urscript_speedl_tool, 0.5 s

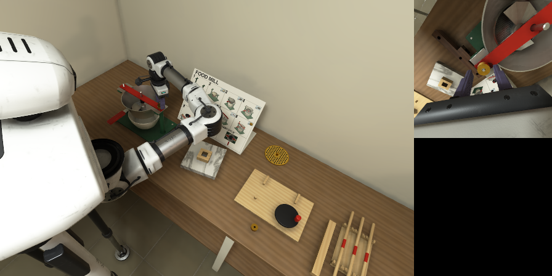R -156 785 853, 0 100 0, -46 0 89, 46. Base. Camera 1786, 6 77 64, 100 -8 0

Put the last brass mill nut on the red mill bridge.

speedl(in_tool([-0.087, -0.165, -0.070, 0.09, -0.40, -0.43]), a=5)
rq_move(148)
set_base([0.000, 0.000, 0.000])
